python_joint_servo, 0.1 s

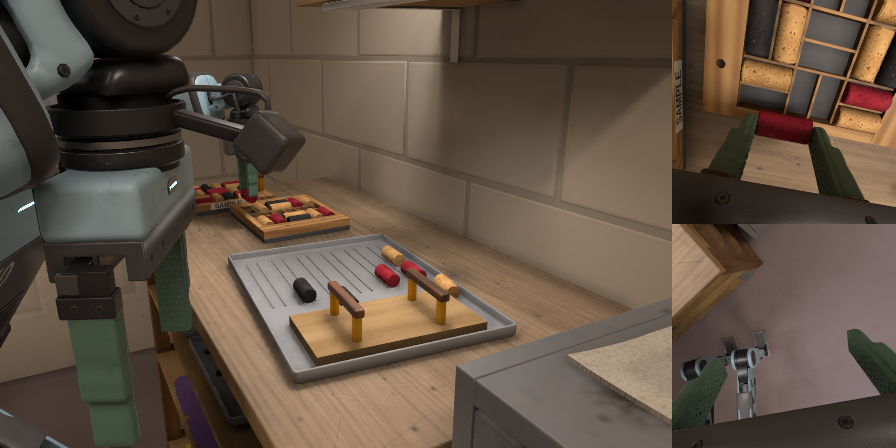R joints 145 73 -80 119 -70 112 -130, 403 -364 193, 0 0 -100, 0 -100 0, 110. L joints 141 102 -92 117 -86 103 -139, 345 530 83, 0 -1 -100, 42 -91 1, 48. Torso joints 275. Base. Camera 509 -666 369, 2 95 -30, 100 -3 -2
right.servo_j([2.525, 1.279, -1.397, 2.079, -1.224, 1.950, -2.265])
right.gripper.move(0.110)
left.servo_j([2.463, 1.773, -1.613, 2.043, -1.507, 1.801, -2.432])
left.gripper.move(0.048)
torso.move(0.275)
base.move(0.000, 0.000, 0.000)

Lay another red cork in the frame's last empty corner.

left.servo_j([2.441, 1.798, -1.606, 1.995, -1.533, 1.792, -2.504])
left.gripper.move(0.044)
